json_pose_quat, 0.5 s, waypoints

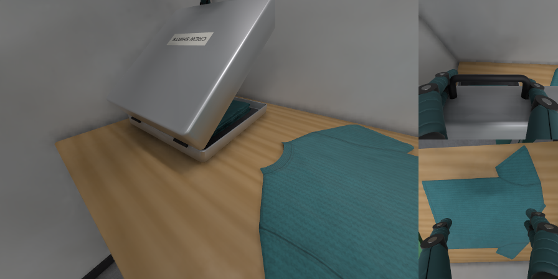R 383 -215 306, 0 0 -100, 0 100 0, 126, tips 0 -75 146, 12 74 147, -12 74 147. L 727 454 349, 67 2 -74, -1 -100 -3, 122, tips 0 75 145, 12 -61 148, -12 -67 146. Base. Head 40 33. Camera 177 58 265, 64 54 -55, 64 -77 0
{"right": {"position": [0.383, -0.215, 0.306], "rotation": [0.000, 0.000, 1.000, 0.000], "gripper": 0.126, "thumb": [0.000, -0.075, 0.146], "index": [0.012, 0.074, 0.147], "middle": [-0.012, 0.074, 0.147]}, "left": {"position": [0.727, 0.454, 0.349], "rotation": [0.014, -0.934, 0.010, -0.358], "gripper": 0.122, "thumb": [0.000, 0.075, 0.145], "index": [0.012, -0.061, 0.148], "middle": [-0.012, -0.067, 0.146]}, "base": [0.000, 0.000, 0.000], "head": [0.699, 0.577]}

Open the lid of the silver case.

{"right": {"position": [0.382, -0.215, 0.306], "rotation": [0.002, 0.000, 1.000, 0.000]}, "left": {"position": [0.709, 0.452, 0.374], "rotation": [0.017, -0.922, 0.009, -0.387], "gripper": 0.106, "thumb": [0.000, 0.042, 0.152], "index": [0.012, -0.037, 0.150], "middle": [-0.012, -0.032, 0.150]}, "head": [0.684, 0.576]}
